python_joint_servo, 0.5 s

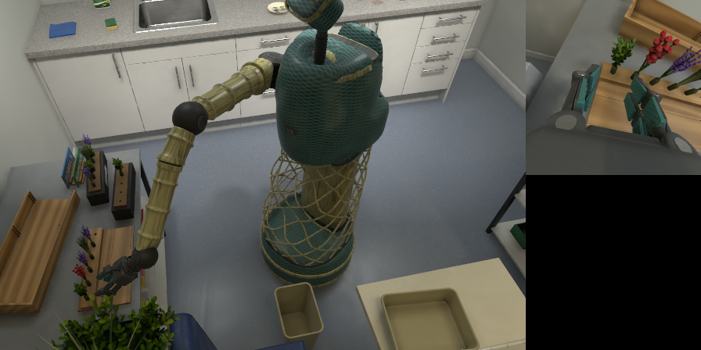R joints 105 -10 11 60 94 41 -65, 1065 -111 111, 62 -45 -64, -59 -80 0, 53. Torso joints 679. Base. Camera 1156 790 1463, -47 -47 -74, -69 72 -2
arm.servo_j([1.841, -0.172, 0.188, 1.047, 1.638, 0.719, -1.135])
arm.gripper.move(0.053)
torso.move(0.679)
base.move(0.000, 0.000, 0.000)

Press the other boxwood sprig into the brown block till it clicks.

arm.servo_j([1.749, -0.128, 0.205, 0.891, 1.656, 0.712, -1.255])
